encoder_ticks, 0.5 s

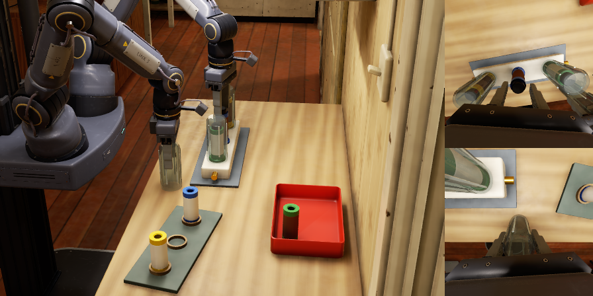R joints 11 29 26 122 -46 47 -137, 370 -163 83, -1 0 -100, 9 -100 0, 54. L joints -28 42 -2 87 -19 62 22, 481 21 153, 0 0 -100, -26 -97 0, 46. Torso joints 482. Base. Camera 700 -1549 839, -12 88 -46, 99 13 -1
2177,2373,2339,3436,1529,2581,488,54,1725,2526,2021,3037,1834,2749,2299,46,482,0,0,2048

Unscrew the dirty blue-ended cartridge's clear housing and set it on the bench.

2174,2373,2336,3441,1521,2572,496,74,1726,2528,2021,3037,1834,2746,2299,6,482,0,0,2048
